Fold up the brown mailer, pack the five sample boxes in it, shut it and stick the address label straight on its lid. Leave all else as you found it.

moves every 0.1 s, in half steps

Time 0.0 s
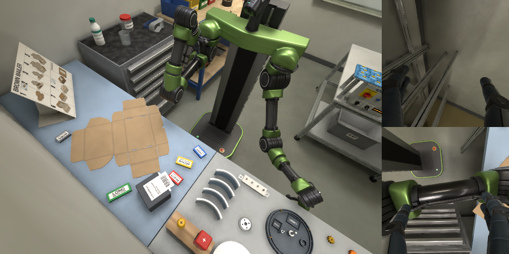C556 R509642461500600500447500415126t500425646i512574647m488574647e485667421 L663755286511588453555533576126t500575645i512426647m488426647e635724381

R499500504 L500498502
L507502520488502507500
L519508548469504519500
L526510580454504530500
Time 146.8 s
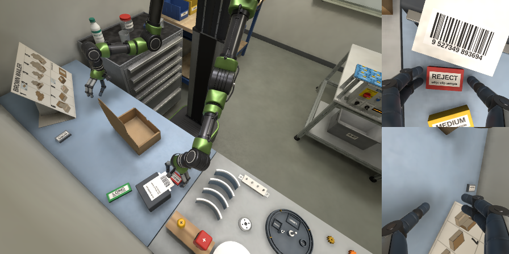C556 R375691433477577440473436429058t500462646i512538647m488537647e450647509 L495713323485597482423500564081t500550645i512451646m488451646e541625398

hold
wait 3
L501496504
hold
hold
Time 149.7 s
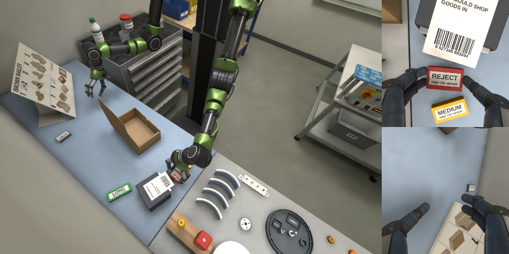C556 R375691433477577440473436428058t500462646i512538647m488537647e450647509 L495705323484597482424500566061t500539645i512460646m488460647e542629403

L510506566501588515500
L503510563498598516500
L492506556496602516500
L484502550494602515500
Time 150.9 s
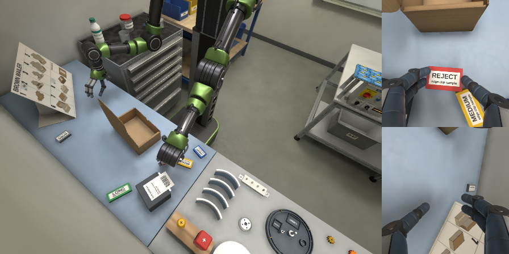C556 R375691433477577440473436428058t500462646i512538647m488537647e450647509 L482701345466592521577515562057t500537645i512465646m488460647e525613393

L443466538478600505500
L441466539478600505500
L442466543477600503500
L441466547477600501500
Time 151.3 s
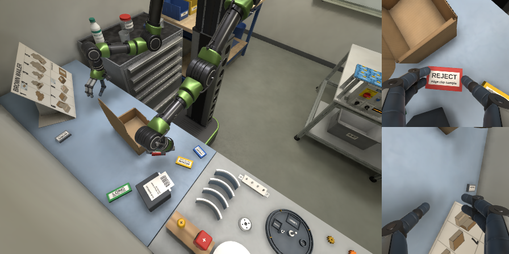C556 R375691434477577440473436428058t500462646i512538647m488537647e450647509 L472696351477594526597522506058t500537645i512465646m488459647e518620404

L440468553478600499500
L439468557478600499500
L440470561480600499500
L441472564480600497500
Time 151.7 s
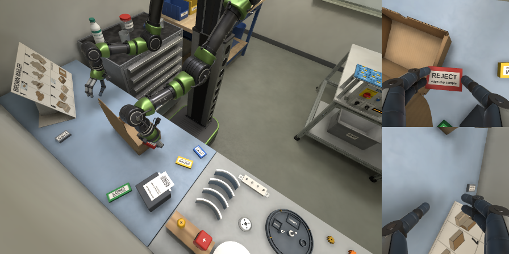C556 R375691434477577440473436429058t500462646i512538647m488537647e450647509 L462691360492597522584519449058t500537645i512465646m488459647e514627417

L442474568481602495500
L444478571481602495500
L443482574483602494500
L443486574485600494500
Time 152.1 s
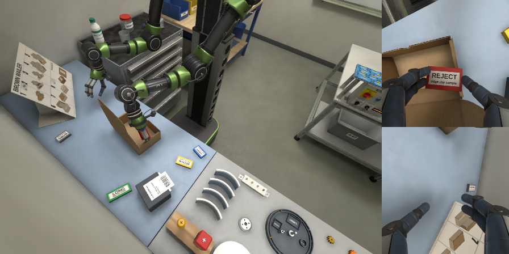C556 R375691434477577440473436429058t500462646i512538647m488537647e450647509 L452687371506599512540509409058t500537645i512465646m488459647e514633429

L441490574485600492500
L439496574486600490500
L438504569488600489500
L437512565491600487500
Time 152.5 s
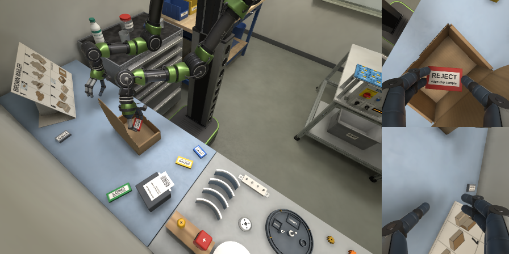C556 R375691434477577440473436429058t500462646i512538647m488537647e450647509 L442687383515599498483501401058t500537645i512465646m488459647e515637439

L433518556491602487500
L433524547493596488500
L451520531494568490500
hold
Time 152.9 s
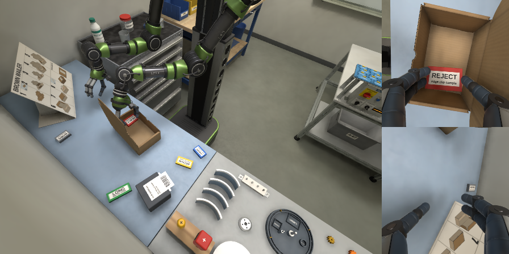C556 R375691434477577440473436429058t500462646i512538647m488537647e450647509 L431690391518597484434500424058t500537645i512465646m488459647e514638444

L495502505500512500500
hold
hold
hold
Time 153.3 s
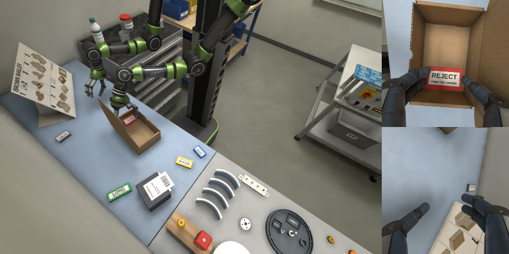C556 R375691434477577440473436429058t500462646i512538647m488537647e450647509 L430691392518597483430500428058t500537645i512465646m488459647e514638444

hold
hold
L504500499
hold
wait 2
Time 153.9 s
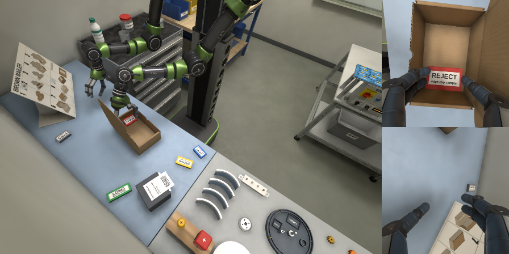C556 R375691434477577440473436429058t500462646i512538647m488537647e450647509 L430691392518597483431500428058t500537645i512465646m488459647e514638444

hold
L504528499
L504560499500502500500
L505584497
L502588499
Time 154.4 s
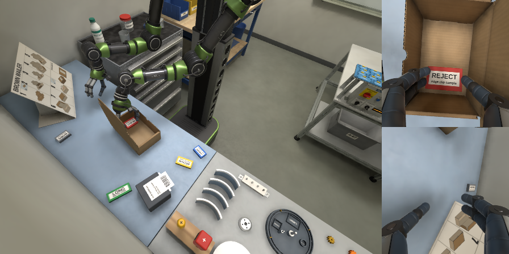C556 R375691434477577440473436429058t500462646i512538647m488537647e450647509 L430697391518597483430500428058t500537645i512465646m488459647e514638444

L502574500500500502500
L504556501
L504540501
L504530501
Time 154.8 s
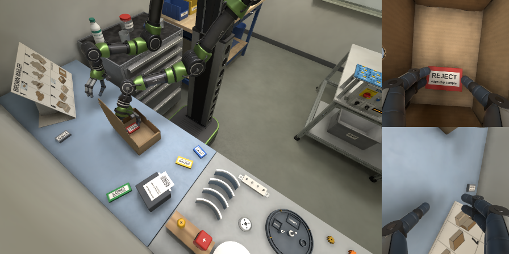C556 R375691434477577440473436429058t500462646i512538647m488537647e450647509 L430710391517597483430500428058t500537645i512465646m488459647e512637443

L504520501
hold
hold
hold
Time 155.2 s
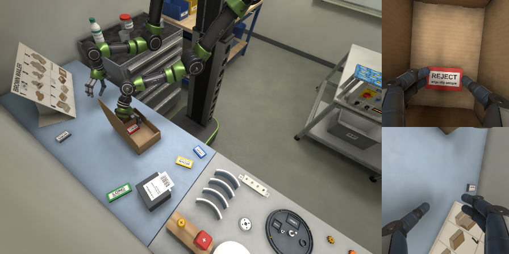C556 R375691434477576440473436429058t500462646i512538647m488537647e449647509 L430711391518597483430500428059t500538645i512464645m488460647e511636443

L506512499
hold
L506510499t500491499i500506500m500510499
L506508499t500501500i500501500m500501500
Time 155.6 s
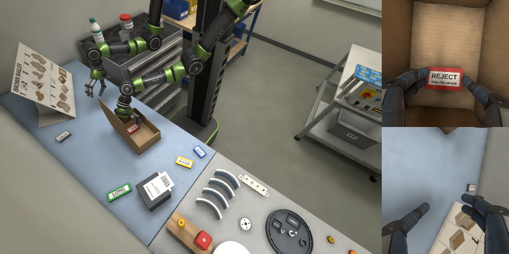C556 R375691434477576440473436429058t500462646i512538647m488537647e449647509 L430711391518597483430501428059t500538645i512464645m488459647e511636442

L506504499t500502500i500498500m500498500
L506500499t500502500i500497501m500497500
L506490499t500503500i500495501m500496500
L505474497t500508500i500490501m500492500
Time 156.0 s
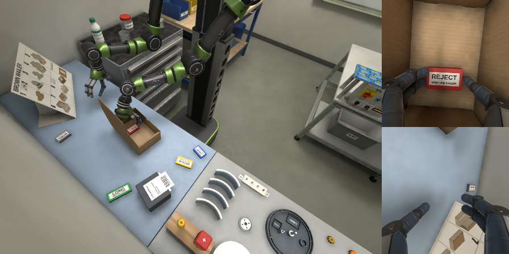C556 R374691434477577440473436429058t500462646i512538647m488537647e449647509 L430711391518597483430501428064t500541645i512462645m488456647e512636443

L503452497t500510500i500488501m500492500
L502428499i500491501m500496500
L502412500t500504500i500496501
L502406500
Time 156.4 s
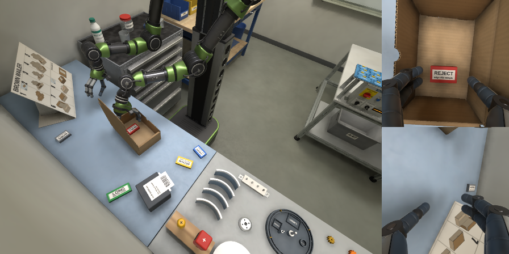C556 R375691434477577440473436429058t500462646i512538647m488537647e450647509 L430699391517597483430499428082t500550645i512451646m488450647e514638443

L511416498506484510500
L526438494515456524500
L540460489523432541500
L547474487529418548500
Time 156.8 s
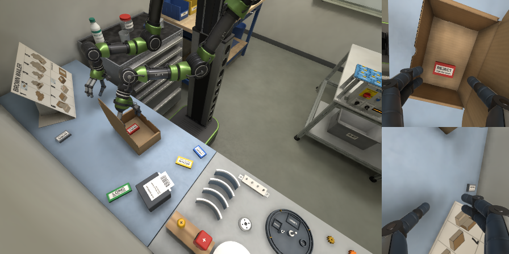C556 R374691434477577440473436429058t500462646i512538647m488537647e450647509 L434689390505600494451497413082t500550645i512451647m488450647e518640443

L547482483530414553500
L546484478532412553500
L544486474532412553500
L543486469532412553500
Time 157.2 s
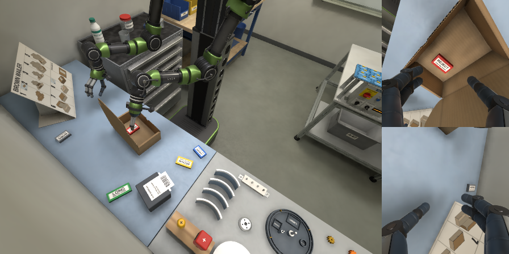C556 R375691434477577440473436429058t500462646i512538647m488537647e450647509 L440686386472596508499508400082t500550645i512451647m488450647e528644443

L542488465530412553500
L544488461530412553500
L545486458533412551500
L548486456533410551500
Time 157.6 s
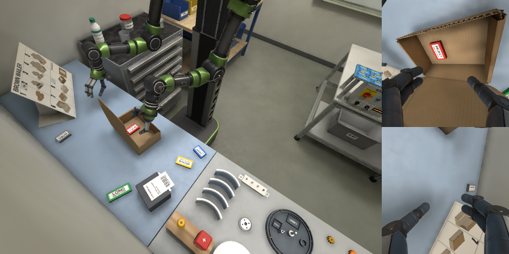C556 R375691434477577440473436429058t500462646i512538647m488537647e450647509 L446684380442581502542532415082t500550645i512451647m488450647e538648445

L551486453533410551500
L553488451533410551500
L556488450533412551500
L560490449533412549500
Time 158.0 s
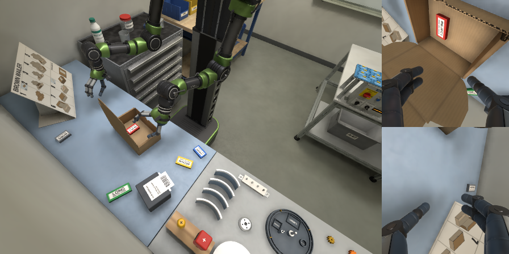C556 R375691434477577440473436429058t500462646i512538647m488537647e450647509 L453682372426565484562558448082t500550645i512451647m488450647e546650448

L566492450535410550500
L568494451536410548500
L571498456538410548500
L572498458538412546500
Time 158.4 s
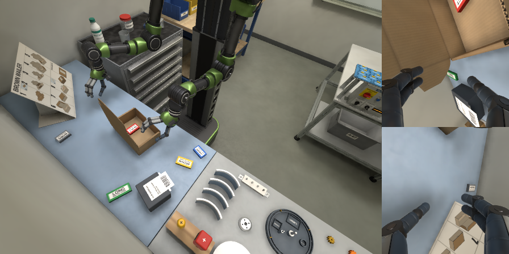C556 R375691434477577440473436429058t500462646i512538647m488537647e449647509 L464681363425550456557582496082t500550645i512451647m488450647e552651452

L575502463540412547500
L576506467540412545500
L577510473542410545500
L575512479543410543500
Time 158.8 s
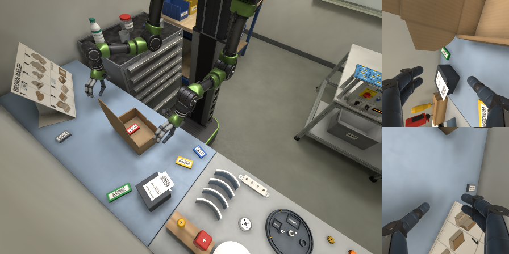C556 R375691434477577440473436429058t500462646i512538647m488537647e449647509 L478682356445546430519588543082t500550645i512451647m488450647e556651456

L574516485545412542500
L570518492547412542500
L568520498548412541500
L565522506550414539500
